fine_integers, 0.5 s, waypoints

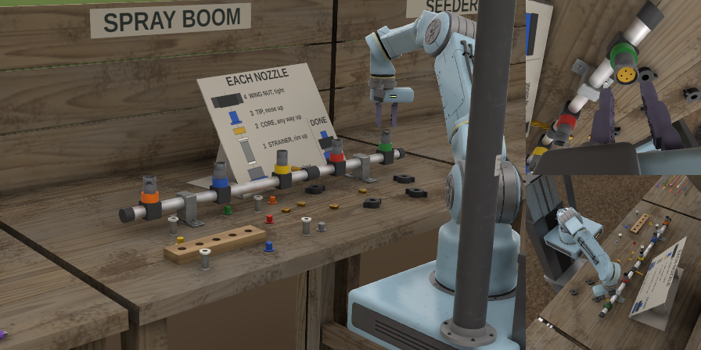R 608 -334 959, -1 -1 -100, -63 -77 2, 26. Base. Camera -745 1193 1375, 74 -62 -27, -64 -77 1
60778,-33411,95945,29467,-10500,-135,2631,0,0,0

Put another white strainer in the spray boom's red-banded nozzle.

56095,-23708,96607,29907,-9146,-87,2630,2,14,0
